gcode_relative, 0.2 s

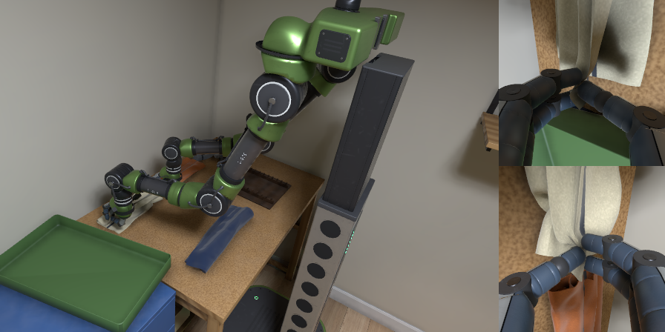R 621 79 59, 59 10 -80, 79 14 60, 0, tips 0 -5 142, 12 8 145, -12 7 144. L 620 315 59, 59 -5 -80, -80 7 -60, 0, tips 0 4 141, 12 -8 145, -12 -7 144. Base. Camera -210 935 939, 37 -77 -52, -86 -50 13

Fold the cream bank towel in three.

T1 G91 G1 X-0.3 Y0.8 Z-10.5 A0.1 B1.0 C0.5 S0.0
T2 G91 G1 X0.2 Y-0.1 Z-10.7 A0.2 B0.4 C0.0 S0.0
